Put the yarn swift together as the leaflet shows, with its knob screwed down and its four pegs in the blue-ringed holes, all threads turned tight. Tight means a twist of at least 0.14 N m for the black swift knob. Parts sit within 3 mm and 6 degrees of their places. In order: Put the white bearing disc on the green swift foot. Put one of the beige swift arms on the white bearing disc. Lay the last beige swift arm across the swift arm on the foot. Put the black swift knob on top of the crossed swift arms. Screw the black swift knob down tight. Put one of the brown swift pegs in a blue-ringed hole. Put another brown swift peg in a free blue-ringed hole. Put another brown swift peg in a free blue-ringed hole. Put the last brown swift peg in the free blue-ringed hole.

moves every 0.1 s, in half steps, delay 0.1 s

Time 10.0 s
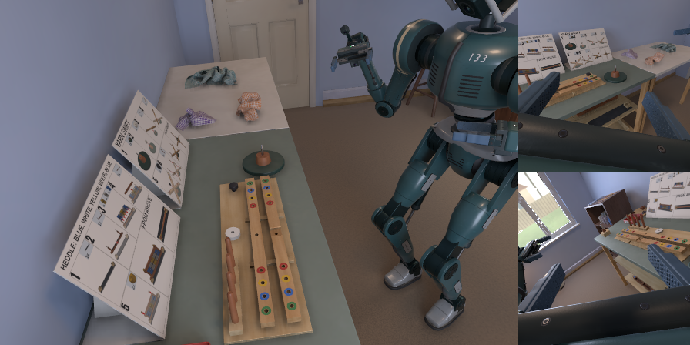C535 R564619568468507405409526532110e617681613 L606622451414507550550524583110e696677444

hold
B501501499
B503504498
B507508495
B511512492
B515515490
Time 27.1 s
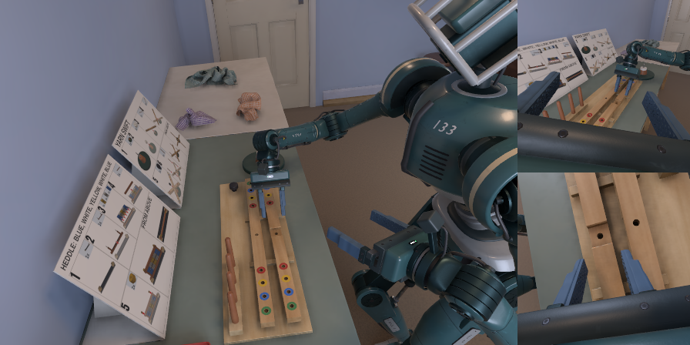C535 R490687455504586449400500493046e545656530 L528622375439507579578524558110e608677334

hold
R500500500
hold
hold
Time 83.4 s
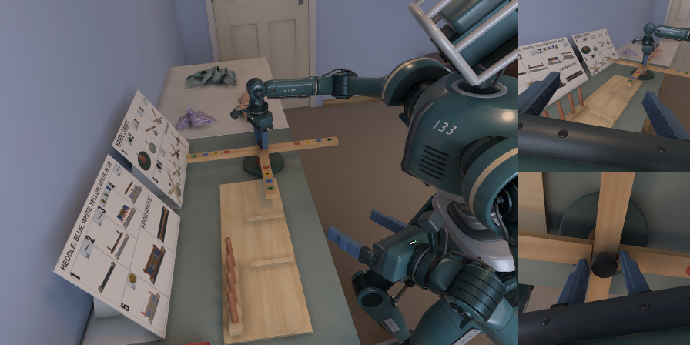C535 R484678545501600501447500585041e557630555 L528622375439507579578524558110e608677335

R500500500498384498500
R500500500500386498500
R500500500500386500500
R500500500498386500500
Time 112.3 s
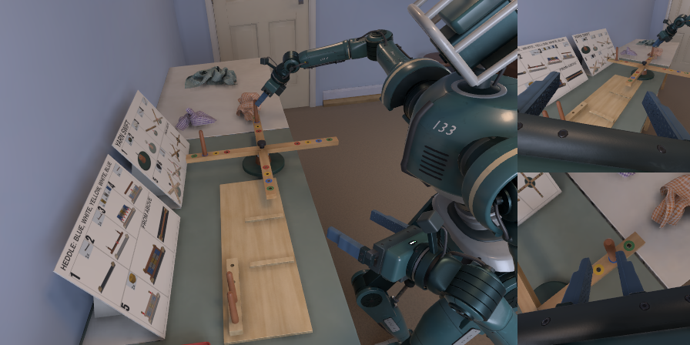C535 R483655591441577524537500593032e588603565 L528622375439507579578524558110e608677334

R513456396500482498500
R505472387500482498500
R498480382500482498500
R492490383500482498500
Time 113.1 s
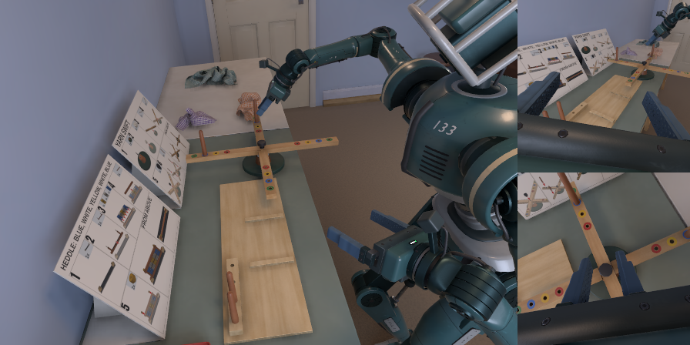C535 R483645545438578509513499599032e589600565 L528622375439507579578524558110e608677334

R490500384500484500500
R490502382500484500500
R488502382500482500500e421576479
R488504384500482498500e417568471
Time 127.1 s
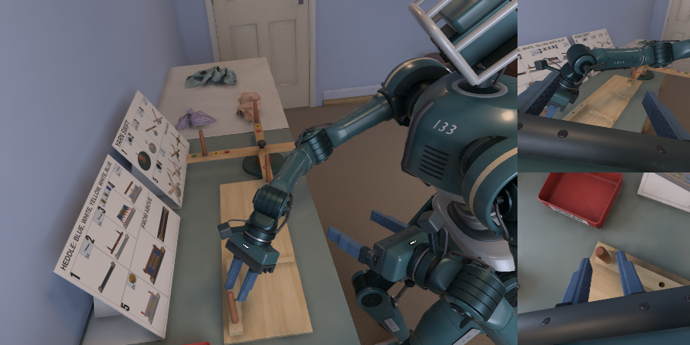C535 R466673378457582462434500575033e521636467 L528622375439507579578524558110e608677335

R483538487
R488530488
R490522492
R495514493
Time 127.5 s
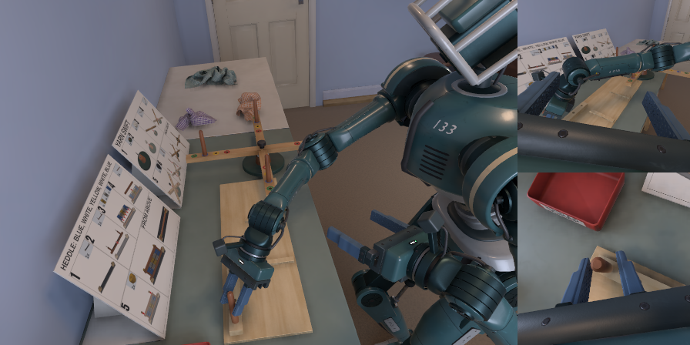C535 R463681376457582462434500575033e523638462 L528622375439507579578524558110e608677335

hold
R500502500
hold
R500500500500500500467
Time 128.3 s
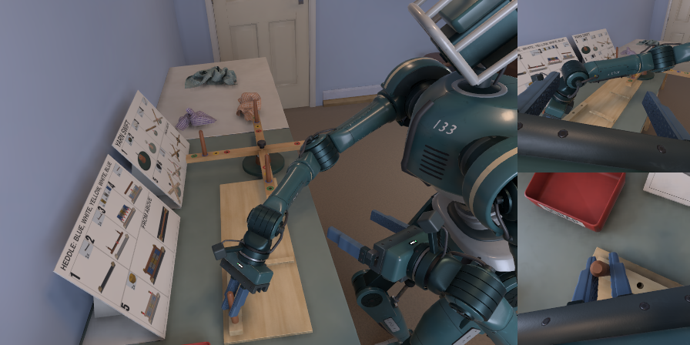C535 R462682375457582462434500575015e524638461 L528622375439507579578524558110e608677335

hold
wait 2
R500480500
R500458502
R500438508500502502500
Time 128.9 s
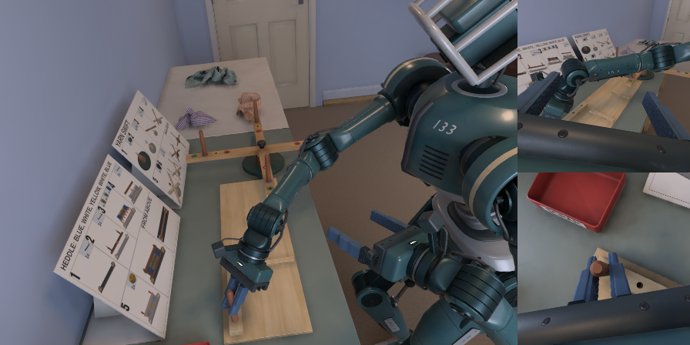C535 R462680375457582462434500575014e524637461 L528622375439507579578524558110e608677335

R499426516
R501416536500504500500
R503414558500504498500
R504422583500506500500
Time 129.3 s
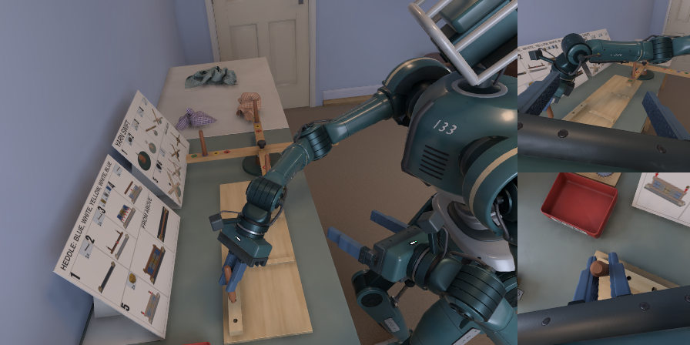C535 R463664380456581463436500576014e520632466 L528622375439507579578524558110e608677335

R506434595500506500500e481494583
R506446605502506498500e488500588
R507458609502506498500
R507466613500506500500
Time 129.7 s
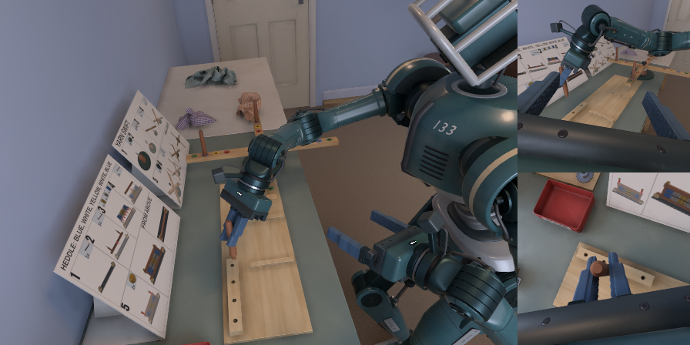C535 R464650400454582464439500579014e516630482 L528622375439507579578524558110e608677335

R509472612500506500500
R512474614502506498500
R516476613502506498500
R520480614
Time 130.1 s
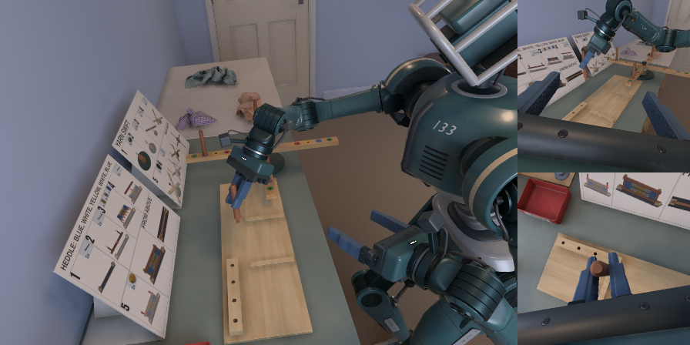C535 R466644423453581466442500582014e518630502 L528622375439507579578524558110e608677334

R522482614500504500500
R526486613500506500500
R532488612500506498500
R538492613502506498500
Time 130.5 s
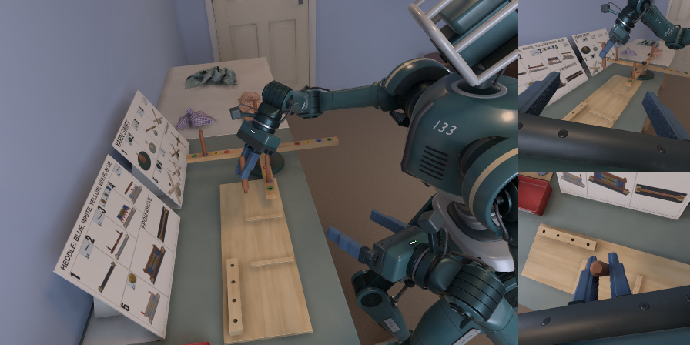C535 R472640447451581468445500584014e524630522 L528622375439507579578524558110e608677334

R539496611502506498500
R543500610500506498500
R547502607500506498500
R553506606500506500500
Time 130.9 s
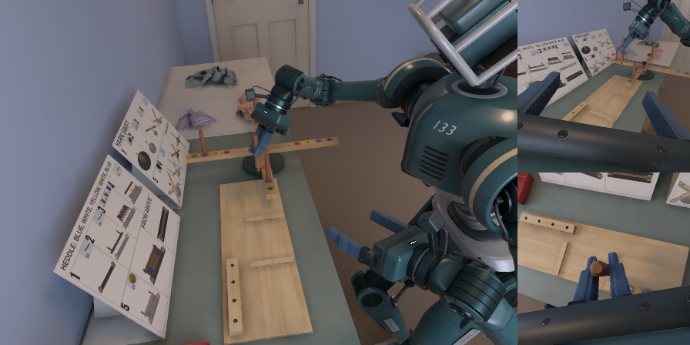C535 R481638470450581470449500586014e538629541 L528622375439507579578524558110e608677334

R556508601500506500500
R560512601
R563514596500504498500
R566516589500506498500
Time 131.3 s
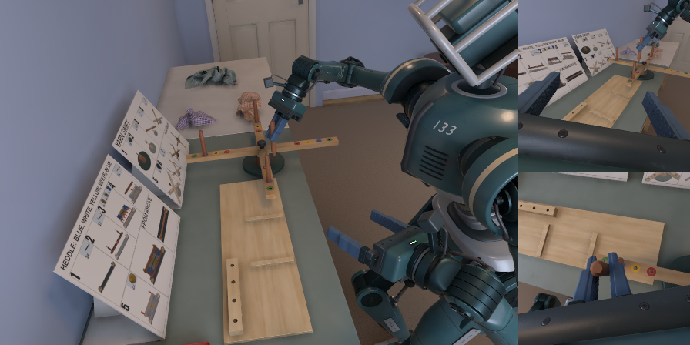C535 R493640491449581472452500588014e562622559 L528622375439507579578524558110e608677334

R565518585500506498500
R569522585500506498500e651372493
R571522586500506500500
R575524583500506500500
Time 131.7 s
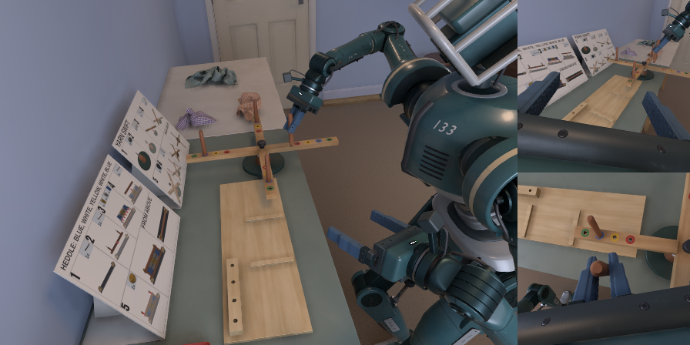C535 R507644508448581474455500590014e595597564 L528622375439507579578524558110e608677334

R577528583500506500500
R577532581500506500500
R576536579500504500500
R573540574502504500500e586512459
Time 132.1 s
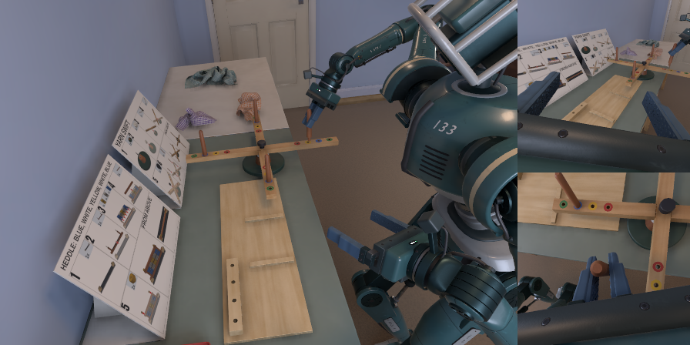C535 R521649523446581476459500591014e621585555 L528622375439507579578524558110e608677335

R566542567502504500500
R551542551
R531538533500502498500
R515526515
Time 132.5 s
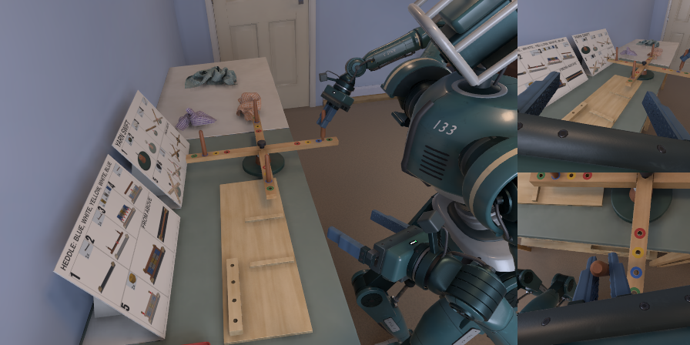C535 R535658537445581477461500592014e635588548 L528622375439507579578524558110e608677334

hold
hold
R500500500
hold
R493502516
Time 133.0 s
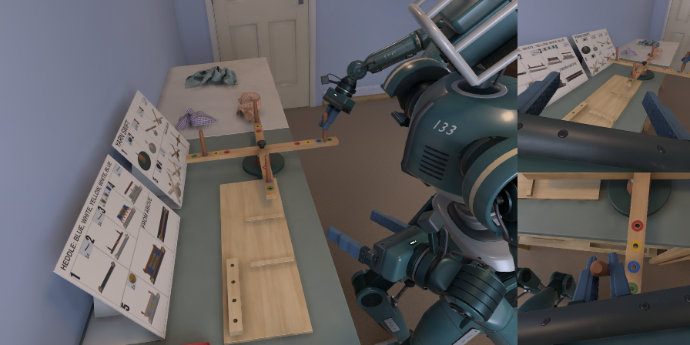C535 R537661539446581478462500593014e636589547 L528622375439507579578524558110e608677334

R488504533
R482508544
R482510546
R488512535
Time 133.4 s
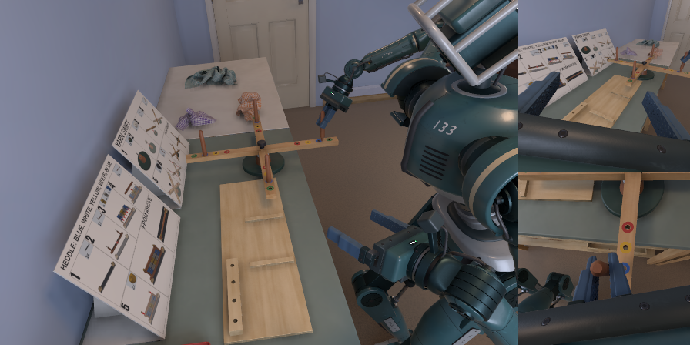C535 R535662545446581477462500592014e634591550 L528622375439507579578524558110e608677335

R493514518
R499516506
R502516502
R500514500
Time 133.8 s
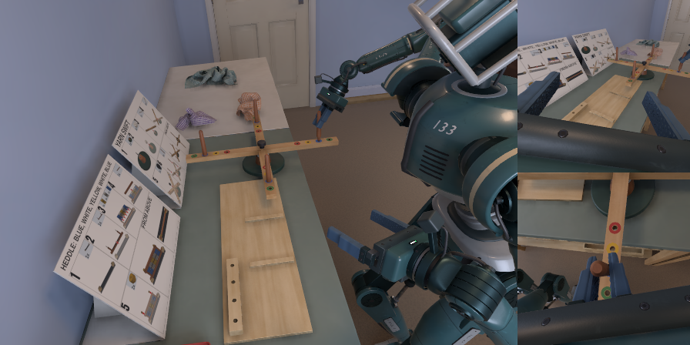C535 R533664549446581477462500592014e632593552 L528622375439507579578524558110e608677335

R496512499
R498510500
R502510502
R502508502
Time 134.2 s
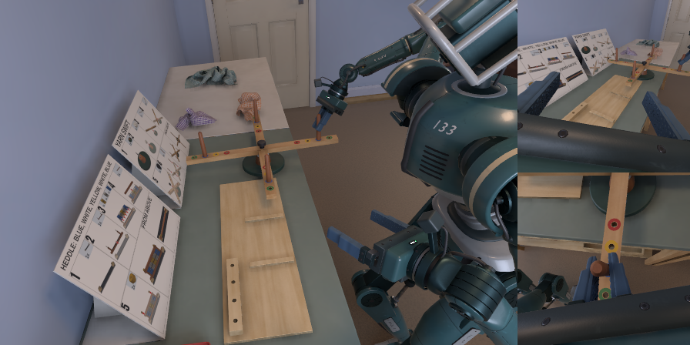C535 R533668549446581478462500592014e631593553 L528622375439507579578524558110e608677335

R500508500
R500508498
R500508498
R500504500
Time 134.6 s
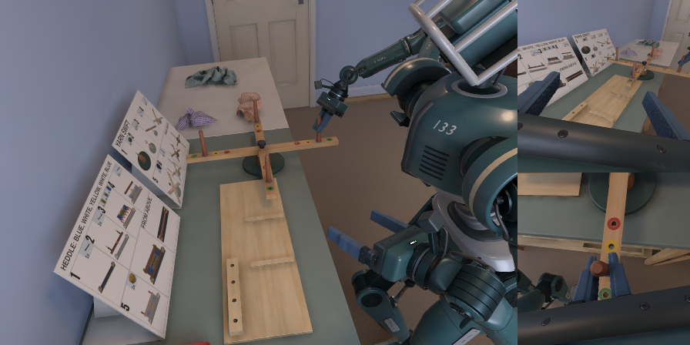C535 R533669549446581478462500593014e630593553 L528622375439507579578524558110e608677335

hold
hold
R500500500500500500518
hold
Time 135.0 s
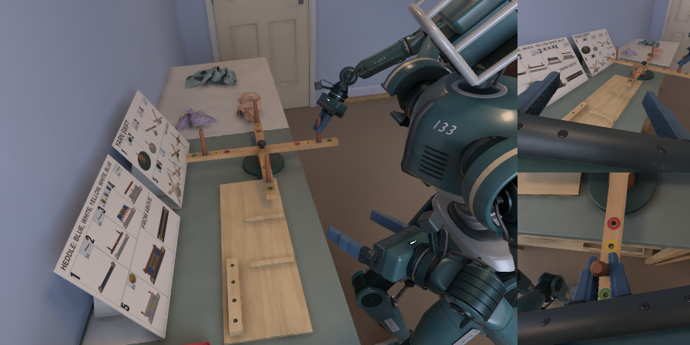C535 R533670549446581478462500592014e630594553 L528622375439507579578524558110e608677335

hold
hold
hold
hold
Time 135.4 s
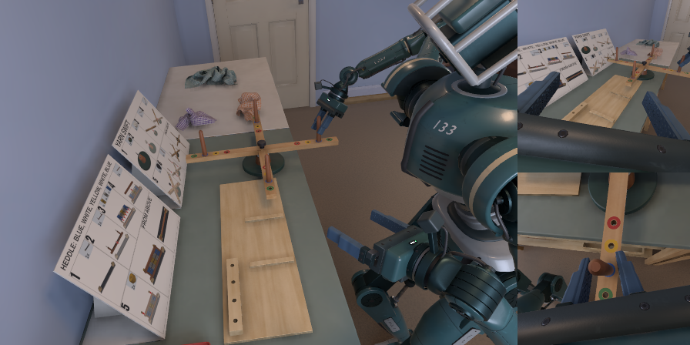C535 R533670549446581478462500593032e630594553 L528622375439507579578524558110e608677335

hold
R507484503
R515468505
R522458508e534498477
R525452512e538502474
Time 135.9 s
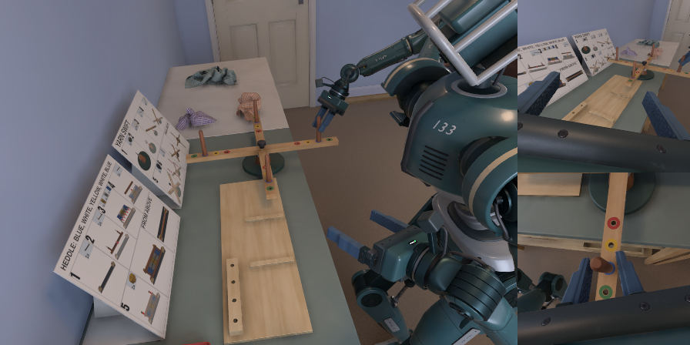C535 R535667550446581478462500593032e633593551 L528622375439507579578524558110e608677335

R532444516
R541442521
R543456522
R541472523
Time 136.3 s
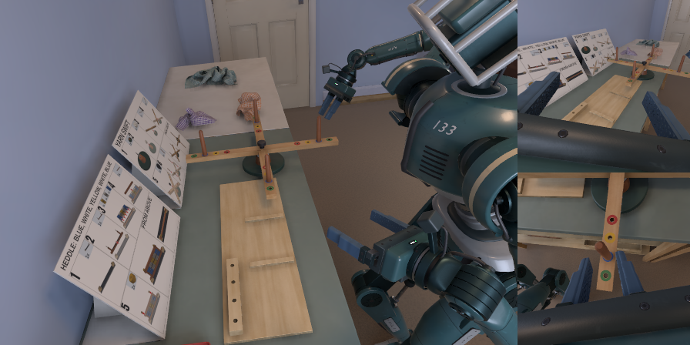C535 R541656553446581478462500593032e641593545 L528622375439507579578524558110e608677334

R539482523e539554478
R534484520500498500500e533624490
R525488516e512670498
R519492515502500500500e485674499
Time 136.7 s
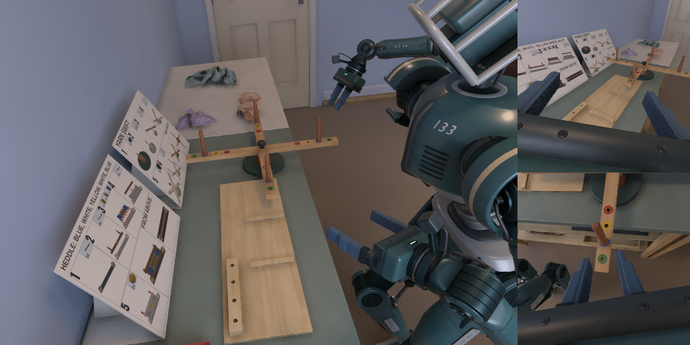C535 R549651557446581478462500593032e649605540 L528622375439507579578524558110e608677335

R515492515e469650498
R517490513e457618500
R517490513502502498500e459584500
R518490511e471552499
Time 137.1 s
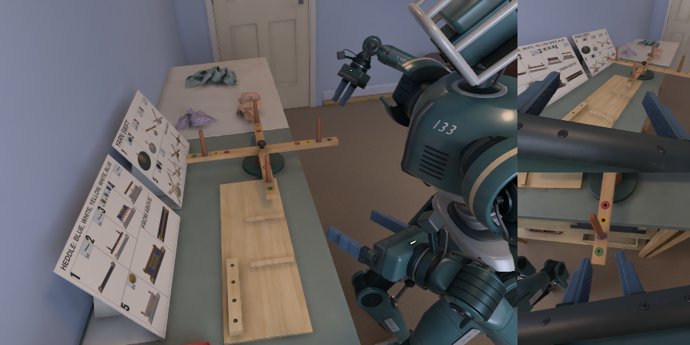C535 R554649559445581477462500592032e644636540 L528622375439507579578524558110e608677335

R518490511e484528499
R521486512e494510501
R521482512
R514488508
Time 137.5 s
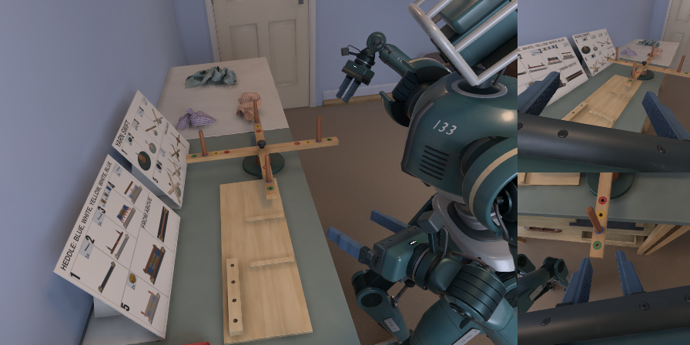C535 R558646562446581478462500593032e640643539 L528622375439507579578524558110e608677335

hold
R500500500
hold
hold
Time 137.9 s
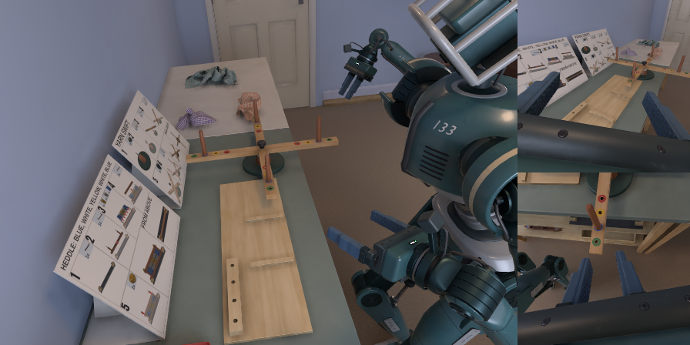C535 R560645563446581478462500593032e640643539 L528622375439507579578524558110e608677334

hold
hold
hold
hold
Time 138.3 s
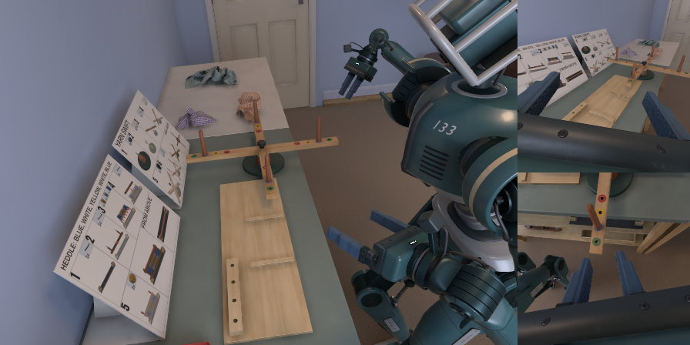C535 R560645563446581478462500593032e640643539 L528622375439507579578524558110e608677334

hold
hold
hold
hold
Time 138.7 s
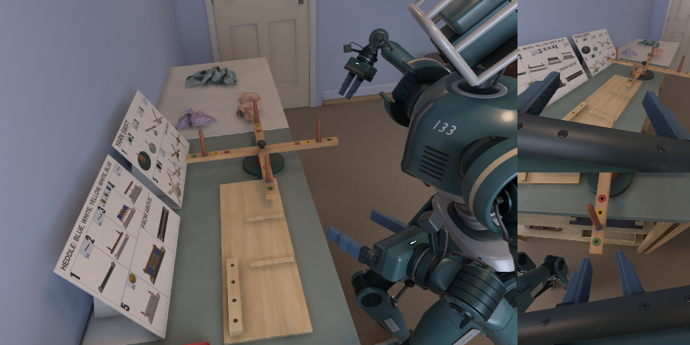C535 R560645563446581478462500593032e640643539 L528622375439507579578524558110e608677334

done
